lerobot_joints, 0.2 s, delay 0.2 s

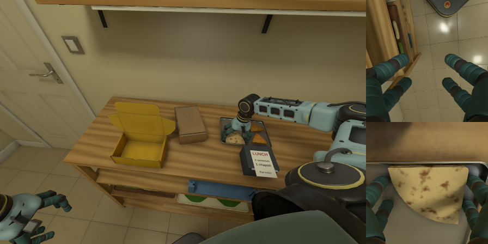R joints 46 83 -71 92 84 -66 -46, 398 -493 879, 0 0 -100, 58 81 0, 98, tips 18 -57 131, 19 57 131, -19 57 131, -19 -57 131. L joints 37 73 -41 131 84 -89 6, 358 238 1006, 0 -16 -99, -71 70 -12, 44, tips 18 30 131, 19 -30 131, -19 -30 131, -19 30 131. Torso joints 772. Base. Head -28 46. Camera 123 -38 1473, 61 -32 -73, -47 -88 0
{"right_j1.pos": 46.3, "right_j2.pos": 83.3, "right_j3.pos": -70.8, "right_j4.pos": 91.6, "right_j5.pos": 83.9, "right_j6.pos": -65.8, "right_j7.pos": -45.8, "right_grip.pos": 88, "right_thumb_x.pos": 18.2, "right_thumb_y.pos": -57.0, "right_thumb_z.pos": 131.3, "right_index_x.pos": 18.6, "right_index_y.pos": 57.3, "right_index_z.pos": 131.1, "right_middle_x.pos": -18.6, "right_middle_y.pos": 57.4, "right_middle_z.pos": 131.0, "right_ring_x.pos": -18.6, "right_ring_y.pos": -57.0, "right_ring_z.pos": 131.0, "left_j1.pos": 36.9, "left_j2.pos": 73.3, "left_j3.pos": -41.3, "left_j4.pos": 131.3, "left_j5.pos": 83.8, "left_j6.pos": -88.9, "left_j7.pos": 6.4, "left_grip.pos": 40, "left_thumb_x.pos": 18.4, "left_thumb_y.pos": 30.2, "left_thumb_z.pos": 131.1, "left_index_x.pos": 18.6, "left_index_y.pos": -30.3, "left_index_z.pos": 131.0, "left_middle_x.pos": -18.6, "left_middle_y.pos": -29.7, "left_middle_z.pos": 130.7, "left_ring_x.pos": -18.6, "left_ring_y.pos": 29.8, "left_ring_z.pos": 130.7, "t1.pos": 772.2, "forward.pos": 0.0, "left.pos": 0.0, "turn_left.pos": 0.0, "pan.pos": -28.1, "tilt.pos": 46.5}

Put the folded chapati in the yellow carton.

{"right_j1.pos": 46.3, "right_j2.pos": 83.3, "right_j3.pos": -70.8, "right_j4.pos": 91.6, "right_j5.pos": 83.9, "right_j6.pos": -65.8, "right_j7.pos": -45.7, "right_grip.pos": 77, "right_thumb_x.pos": 18.2, "right_thumb_y.pos": -53.8, "right_thumb_z.pos": 131.2, "right_index_x.pos": 18.6, "right_index_y.pos": 54.2, "right_index_z.pos": 131.1, "right_middle_x.pos": -18.6, "right_middle_y.pos": 54.1, "right_middle_z.pos": 131.0, "right_ring_x.pos": -18.6, "right_ring_y.pos": -40.1, "right_ring_z.pos": 131.1, "left_j1.pos": 36.9, "left_j2.pos": 73.3, "left_j3.pos": -41.3, "left_j4.pos": 131.3, "left_j5.pos": 83.8, "left_j6.pos": -88.9, "left_j7.pos": 6.4, "left_grip.pos": 39, "left_thumb_x.pos": 18.4, "left_thumb_y.pos": 30.1, "left_thumb_z.pos": 130.9, "left_index_x.pos": 18.6, "left_index_y.pos": -30.4, "left_index_z.pos": 130.7, "left_middle_x.pos": -18.6, "left_middle_y.pos": -30.0, "left_middle_z.pos": 130.8, "left_ring_x.pos": -18.6, "left_ring_y.pos": 30.2, "left_ring_z.pos": 130.8, "t1.pos": 772.2, "forward.pos": 0.0, "left.pos": 0.0, "turn_left.pos": 0.0, "pan.pos": -28.1, "tilt.pos": 46.5}
